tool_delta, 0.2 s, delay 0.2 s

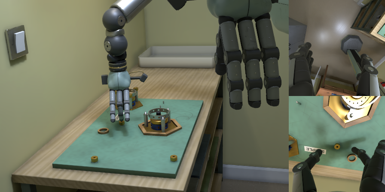R -107 473 1259, 0 100 0, 1 0 -100, 79, tips 0 -50 145, 23 102 129, 0 48 147, -23 103 129. L 118 158 524, 0 100 0, -9 0 100, 126, tips 0 76 145, 23 -74 147, 0 -74 147, -23 -74 147. Base. Camera 540, -2 32 95, 100 6 0

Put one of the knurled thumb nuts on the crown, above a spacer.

R496499511500499492499t500500500i500500500m500500500r500500501 L500500500 B500500500
